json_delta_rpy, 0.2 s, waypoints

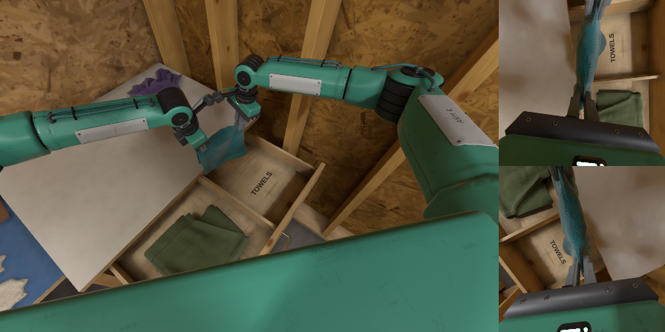R 672 -88 292, 3 18 -98, 89 44 11, 8. L 602 46 294, 18 -16 -97, -90 -43 -10, 8. Base. Head -12 56. Camera 127 -13 858, 54 -11 -83, -20 -98 0

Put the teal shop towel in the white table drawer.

{"right": {"position": {"x": 19.3, "y": -16.5, "z": -3.2}, "rotation": {"roll": 0.5, "pitch": -2.1, "yaw": 5.5}, "grip": 0.04}, "left": {"position": {"x": 5.5, "y": -22.2, "z": -2.1}, "rotation": {"roll": 0.5, "pitch": -2.1, "yaw": 6.0}, "grip": 0.04}}
